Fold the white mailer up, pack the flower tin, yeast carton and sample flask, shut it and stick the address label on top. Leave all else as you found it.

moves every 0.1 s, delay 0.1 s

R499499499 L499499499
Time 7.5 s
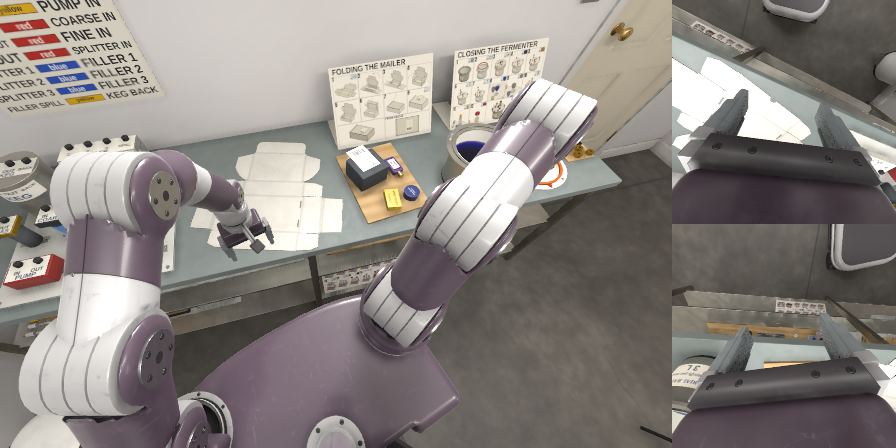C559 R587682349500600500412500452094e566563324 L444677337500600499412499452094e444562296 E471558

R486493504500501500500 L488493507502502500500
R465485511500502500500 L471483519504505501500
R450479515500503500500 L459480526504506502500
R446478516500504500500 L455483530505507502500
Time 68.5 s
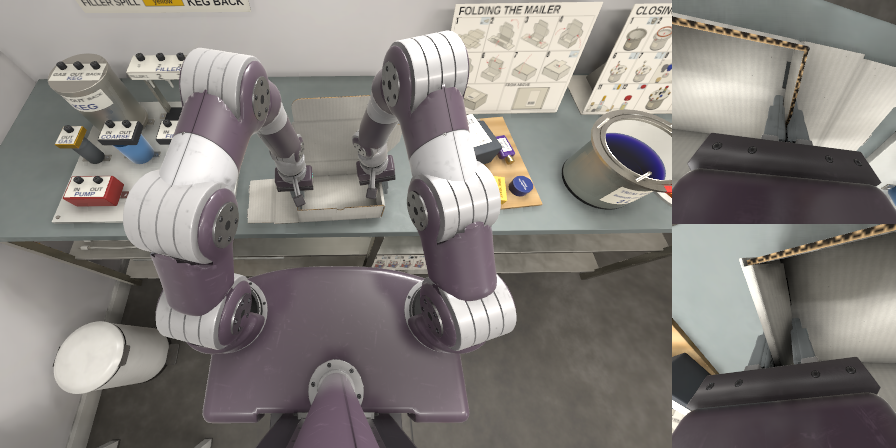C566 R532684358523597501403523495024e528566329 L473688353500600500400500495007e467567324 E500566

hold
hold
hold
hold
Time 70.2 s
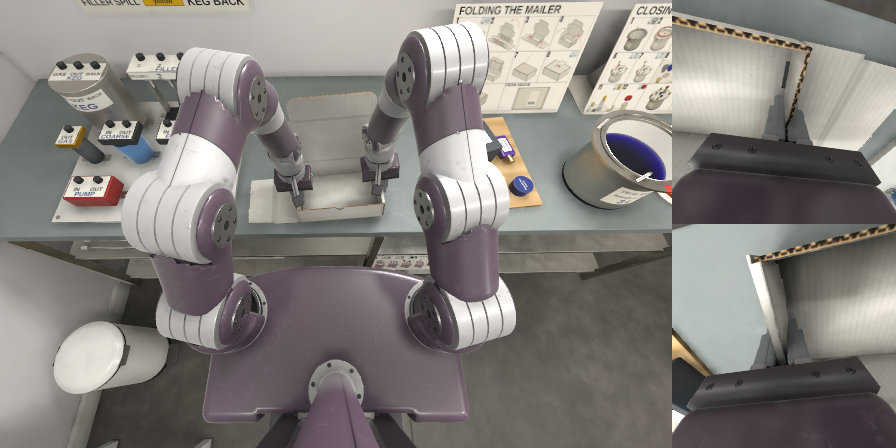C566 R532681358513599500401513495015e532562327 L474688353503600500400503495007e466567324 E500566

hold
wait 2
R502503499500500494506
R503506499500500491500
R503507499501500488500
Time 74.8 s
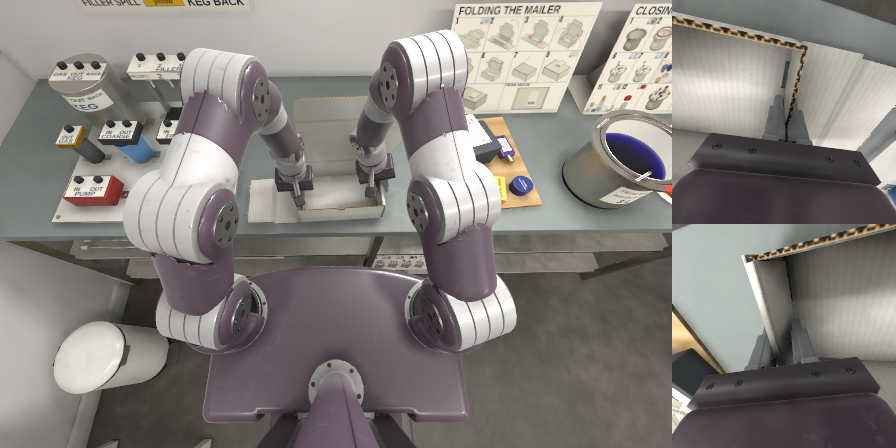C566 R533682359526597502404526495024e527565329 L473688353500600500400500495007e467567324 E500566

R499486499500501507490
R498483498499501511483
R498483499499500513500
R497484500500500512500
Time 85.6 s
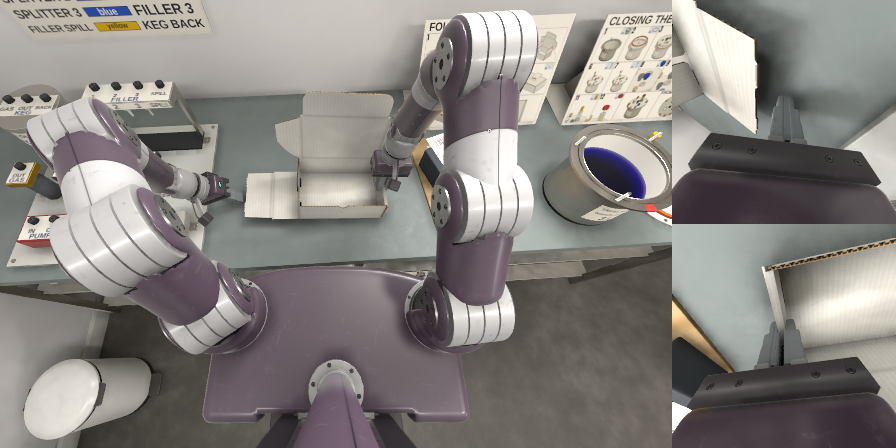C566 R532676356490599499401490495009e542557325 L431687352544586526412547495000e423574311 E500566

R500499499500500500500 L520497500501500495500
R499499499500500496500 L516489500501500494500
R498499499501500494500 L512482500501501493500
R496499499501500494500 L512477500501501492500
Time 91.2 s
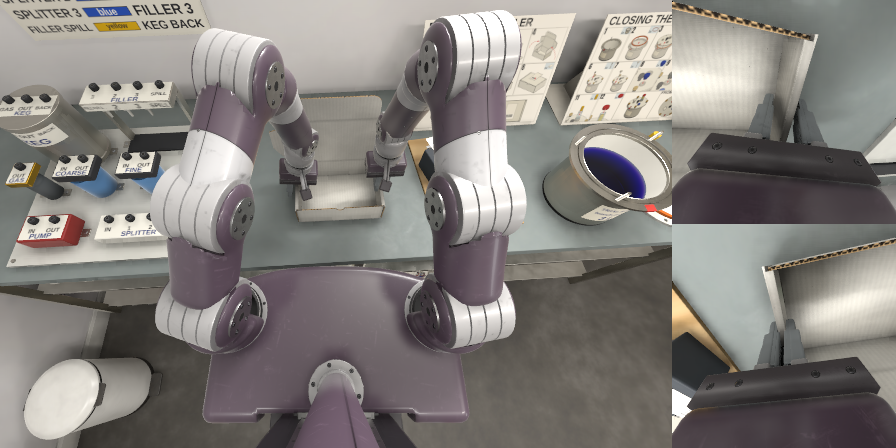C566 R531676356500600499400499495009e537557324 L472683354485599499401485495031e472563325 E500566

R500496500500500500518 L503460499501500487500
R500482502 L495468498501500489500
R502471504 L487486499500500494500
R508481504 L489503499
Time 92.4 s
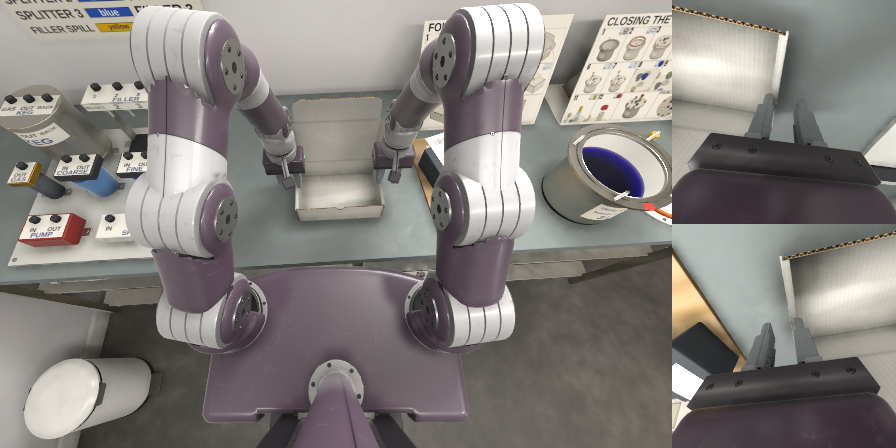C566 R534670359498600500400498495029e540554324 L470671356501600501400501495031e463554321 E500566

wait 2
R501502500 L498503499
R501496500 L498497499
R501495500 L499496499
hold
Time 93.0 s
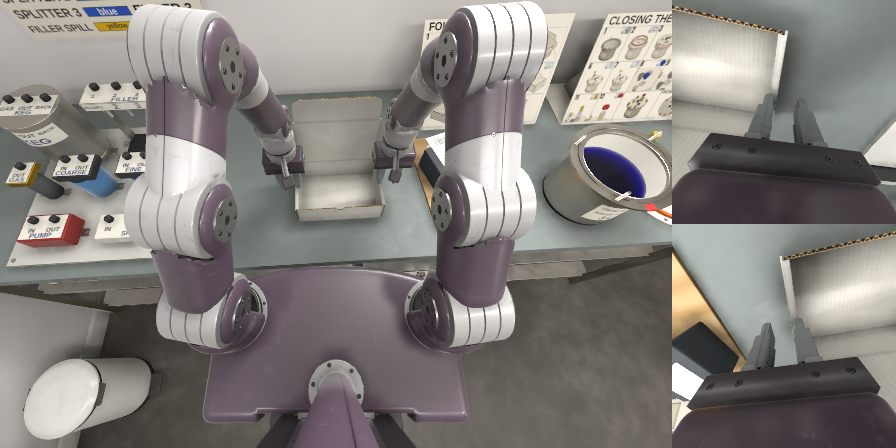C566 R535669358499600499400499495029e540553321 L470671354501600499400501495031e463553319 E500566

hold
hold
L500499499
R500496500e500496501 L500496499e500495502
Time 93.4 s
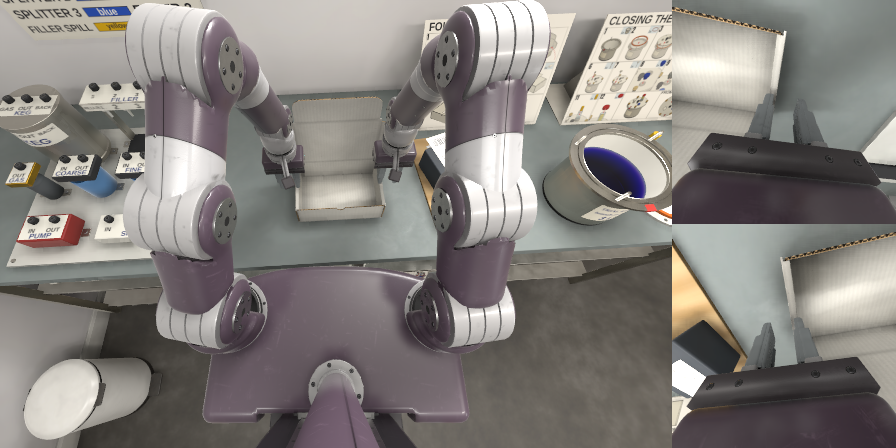C566 R535668358500600499400500495029e540553321 L470670354500600500400500495031e463552319 E500566

R500489499e500490501 L500489499e500489502
R500481499e500483501 L500482499e499483502
R500476498e500478500 L500477499e499478500
R500472499e500475498 L500472499e499475498
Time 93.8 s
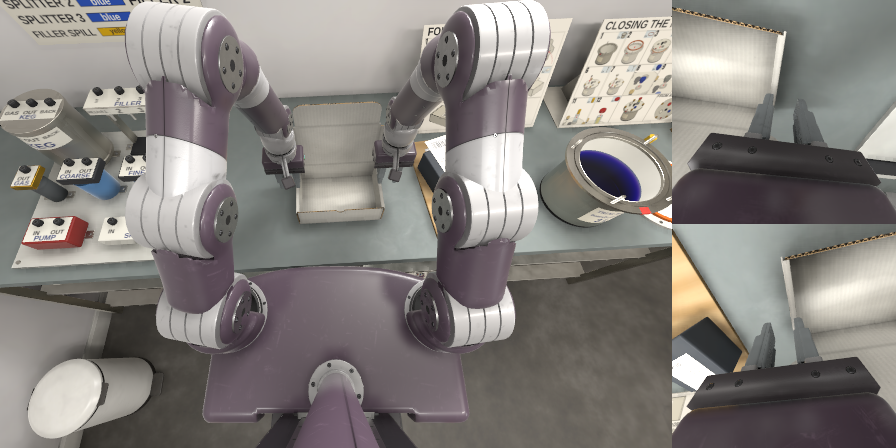C566 R535668358500600499400500495029e540553320 L470670354500600500400500495031e463552318 E500566

R500475499e500477499 L500474499e499476499
R500477499e500479500 L500477499e499478501
R500478499e500479501 L500478499e499479501
R500478499e500479501 L500478500e499480501
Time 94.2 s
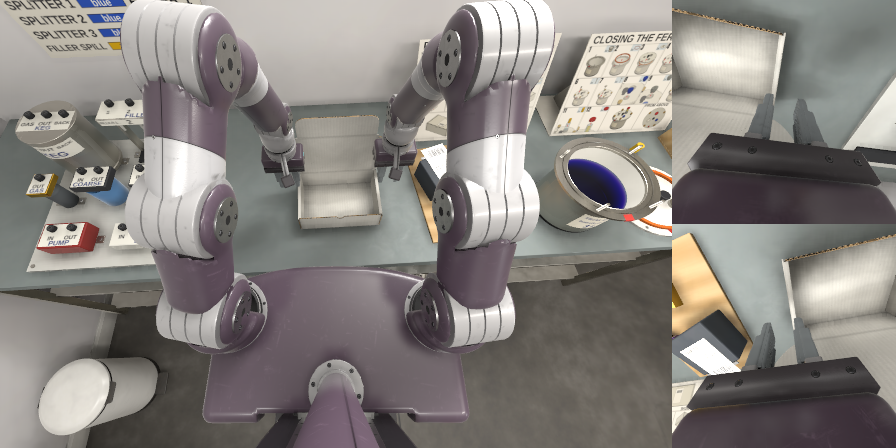C566 R535667358500600499400500495029e540552320 L470669354500600500400500495031e463551318 E500566

R500480499e500481502 L500479499e499480502
R500479499e500480501 L500479498e499480501
R500480499e500481501 L500480499e499481501
R500484499e499484503 L500484499e500484504
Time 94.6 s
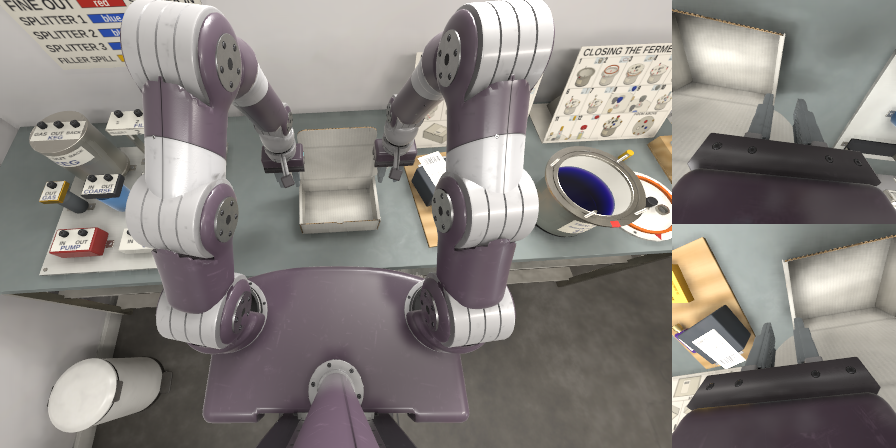C566 R535667358500600499400500495029e540552320 L470669354500600500400500495031e463551318 E500566

R500490500e499489505 L499491499e500489505
hold
hold
hold
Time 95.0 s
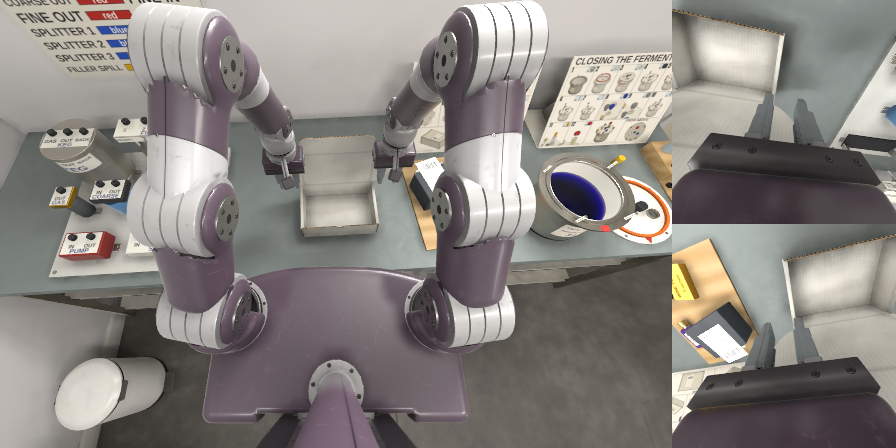C566 R535669358500600499400500495029e540553321 L469671354500600500400499495031e463553319 E500566

R500499498
hold
R513502495500504500510 L496499499502505498503
R538508490500511500500 L488499499505515495500
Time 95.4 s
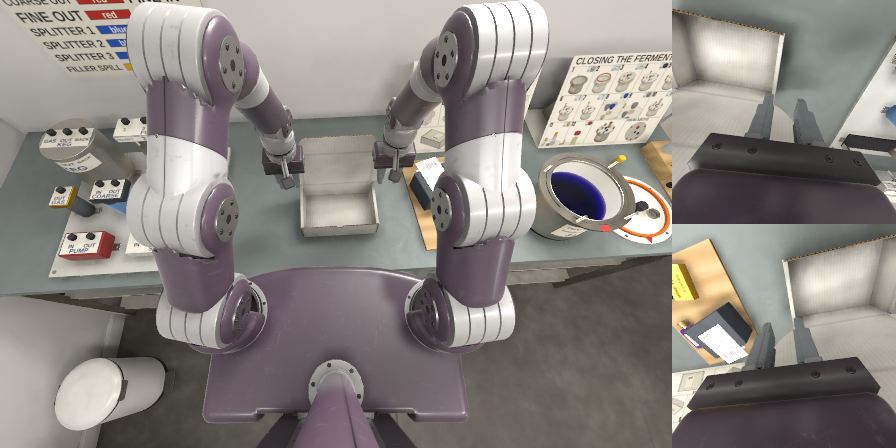C566 R535669358500600499400500495029e540553321 L469670354500600500400499495031e463552319 E500566

R555513486501515500508 L483499498506521493505
R560514484501517500500 L481498498507523492500
R560513484500517499509 L481498498507524493503
R561513484500517499500 L481498498507524493500
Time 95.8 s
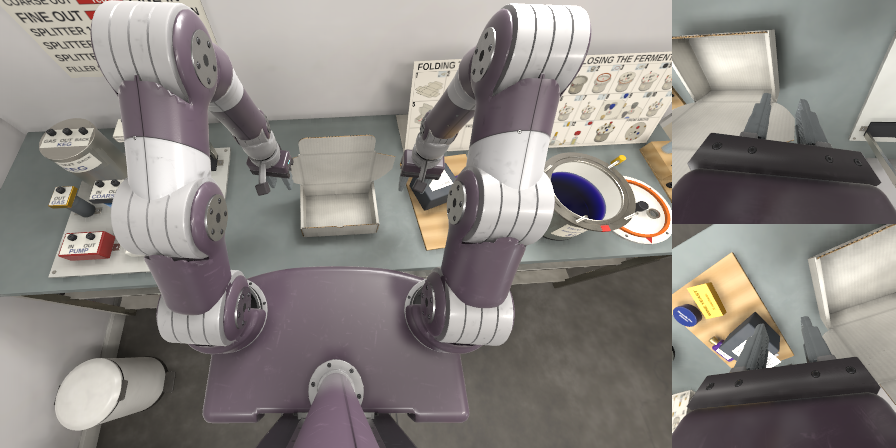C566 R556674353499600500401499516047e554555322 L463670354511599506403509523037e455551317 E500566

R560514485500517499509 L481499498507523493504
R560514485500517498500 L481499498507523493500
R561514484500517498508 L481498498507524493503
R560514484500517499500 L481498497507524493500
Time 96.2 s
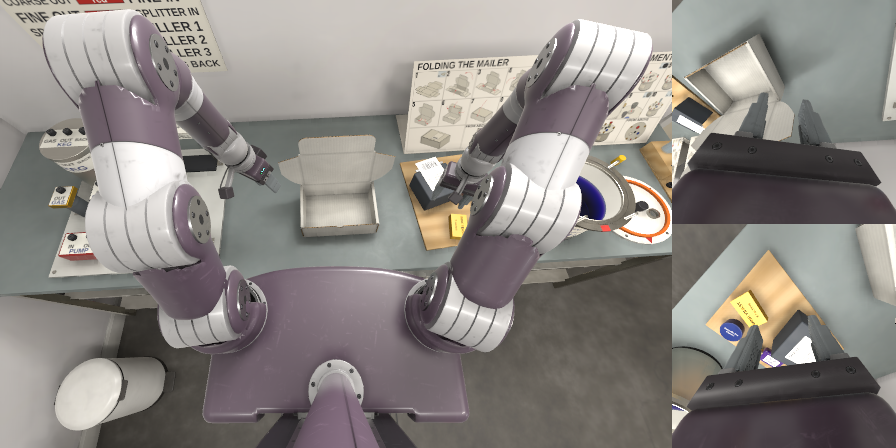C566 R583680347499600500409499541065e573560321 L454670353525596510419516556044e445552315 E500566

R561514484500517499509 L481498496507524493503
R560514485500517498500 L481499496507523493500
R547510488500513498500 L485499497505518495500
R522504493500506498500 L493499498502508498500
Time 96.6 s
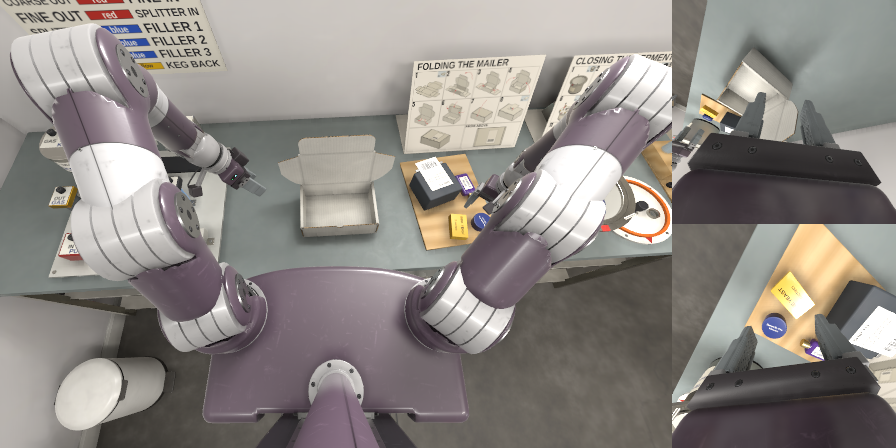C566 R609687340499600500422499563082e591568316 L446669352540591508446516583050e434556315 E500566

R505500498
L499500499500500500500
hold
hold
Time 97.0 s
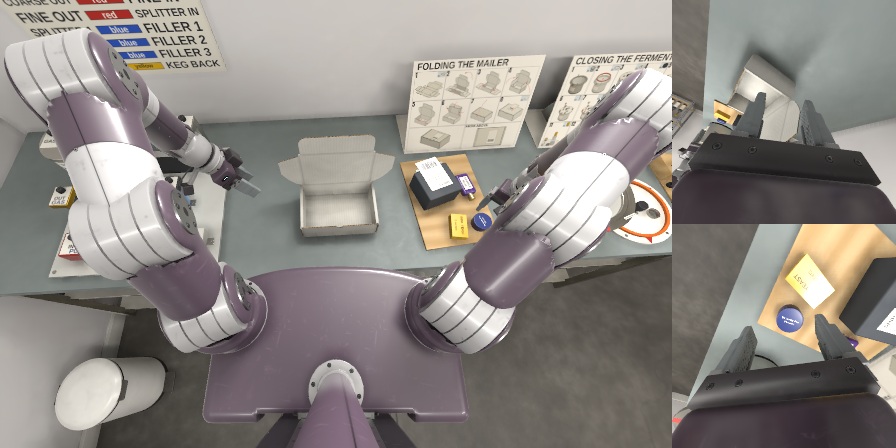C566 R615688339500600500425500567082e594569315 L444669352542590507453516587050e432557315 E500566

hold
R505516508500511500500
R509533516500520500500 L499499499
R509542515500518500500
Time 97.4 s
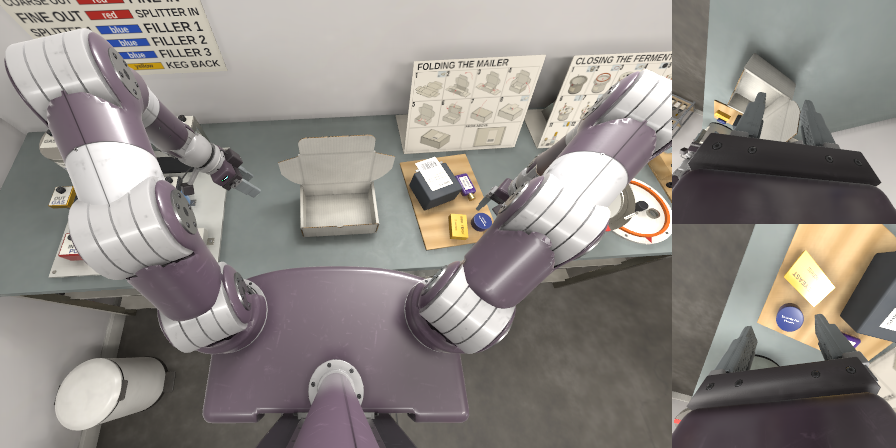C566 R616691341500600500430500572082e595572317 L445669352542590507453516587050e433557316 E500566

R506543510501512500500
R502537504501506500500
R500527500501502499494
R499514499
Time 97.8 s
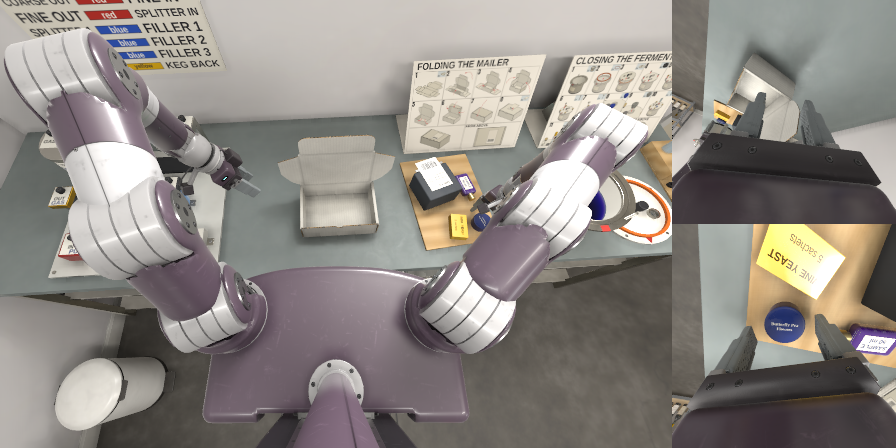C566 R619709345499600499445500584082e599590321 L444669352542590507453516587050e432557315 E500566

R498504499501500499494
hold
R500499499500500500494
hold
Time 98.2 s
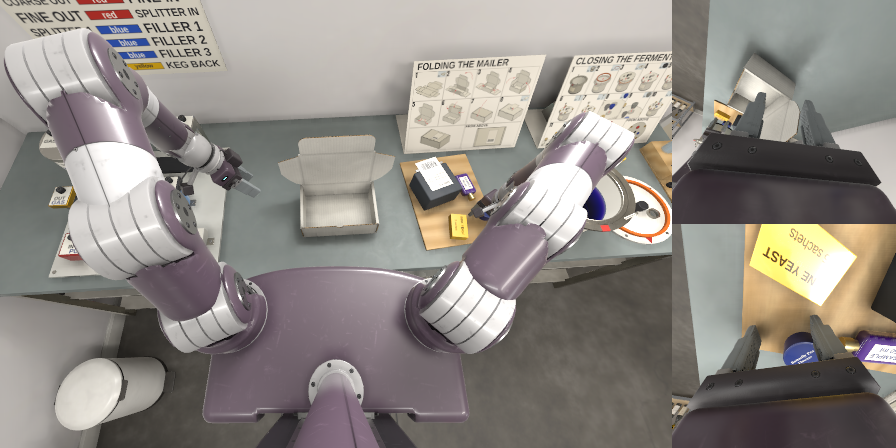C566 R619713345500600500446500584070e599593322 L444669352542590507453516587050e432557315 E500566

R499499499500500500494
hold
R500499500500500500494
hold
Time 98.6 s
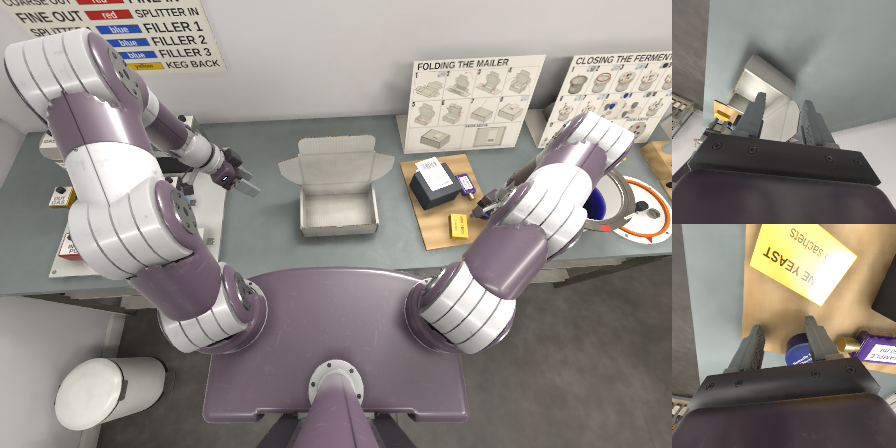C566 R619713345500600500446500584058e599593323 L444669352542590507453516587050e432557315 E500566

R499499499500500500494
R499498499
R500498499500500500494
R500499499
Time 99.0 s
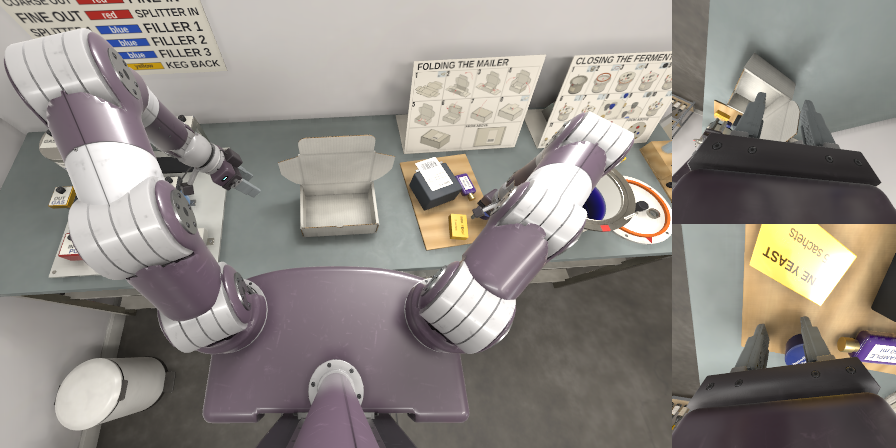C566 R619713345500600500446500584046e599593323 L444669352542590507453516587050e432557315 E500566

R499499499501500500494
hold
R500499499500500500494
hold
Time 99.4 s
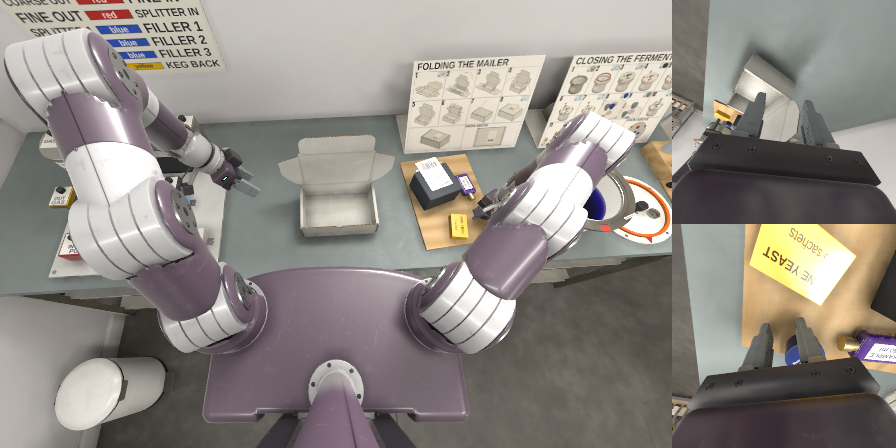C566 R619713345500600501446499584034e599593322 L444669352542590507453516587050e432557315 E500566

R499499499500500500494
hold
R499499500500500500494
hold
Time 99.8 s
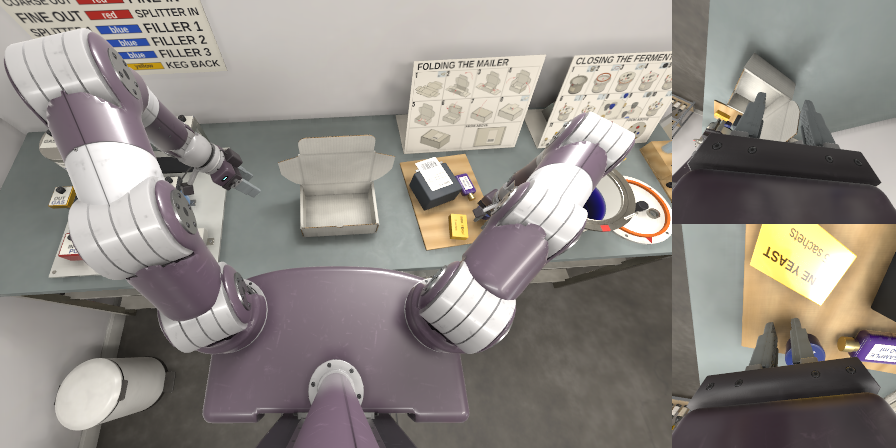C566 R619713345500600500446500584022e599593322 L444669352542590507453516587050e432557315 E500566

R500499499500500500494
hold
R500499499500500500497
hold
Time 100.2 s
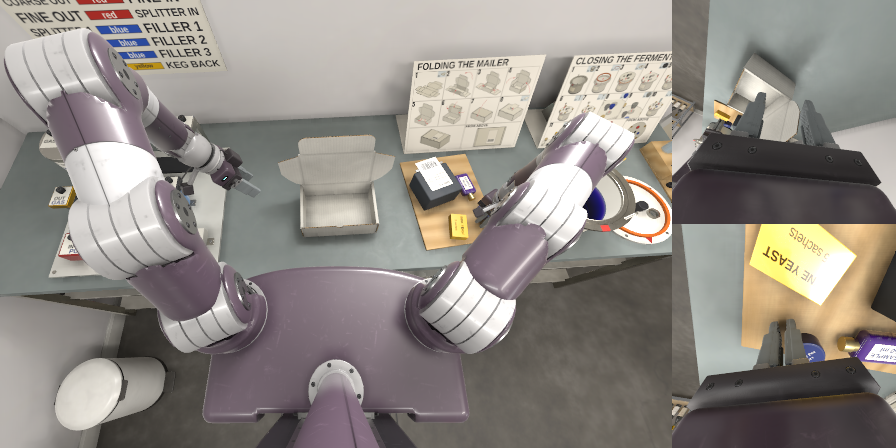C566 R619713345500600500446500584010e599593322 L444669352542590507453516587050e432557315 E500566

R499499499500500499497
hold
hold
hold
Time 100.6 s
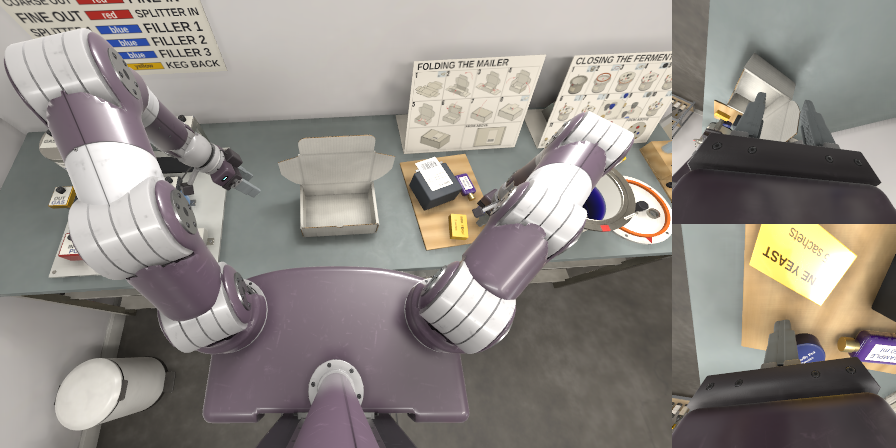C566 R619713345500600500446500584000e599593323 L444669352542590507453516587050e432557315 E500566

hold
R500488499500500500532
R500478500500498500540
R502479503500492500540
R504484507500484501531
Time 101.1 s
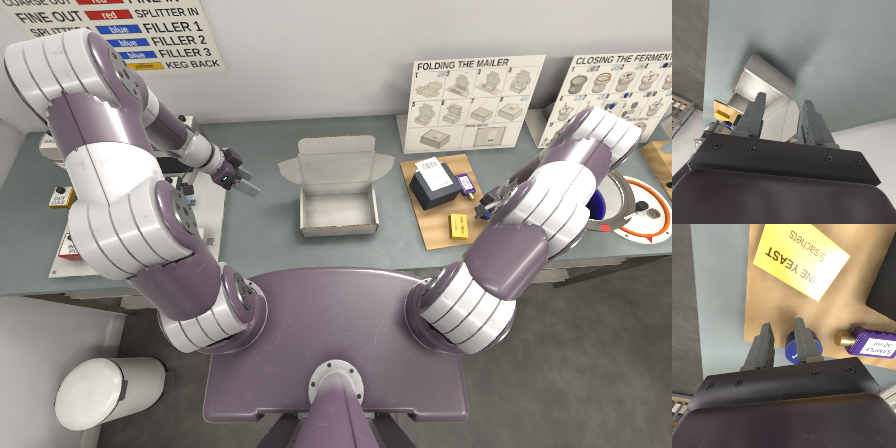C566 R619709345501600500445500583040e598589322 L444669352542590507453516587050e432557315 E500566

R507489512500473501500
R509494515500463500515
R510497517500459500500
R509497516500461500500
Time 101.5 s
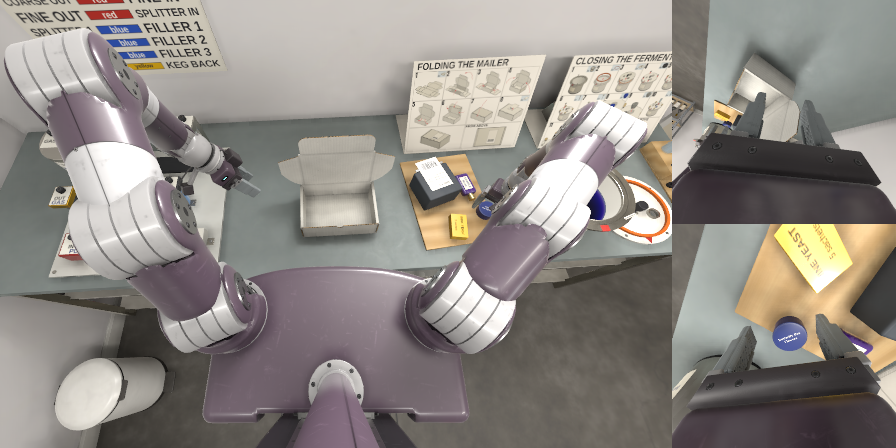C566 R622704351500600500417500555086e598588322 L444669352542590507453516587050e432557315 E500566

R506497509501476500500
hold
hold
R499499499500500500500
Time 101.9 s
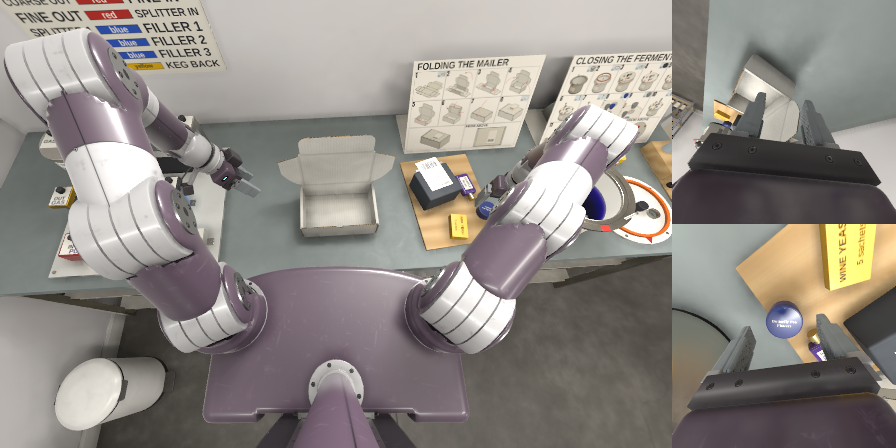C566 R625703355500600500402500521086e598590323 L444669352542590507453516587050e432557315 E500566

hold
hold
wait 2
R499498499
hold
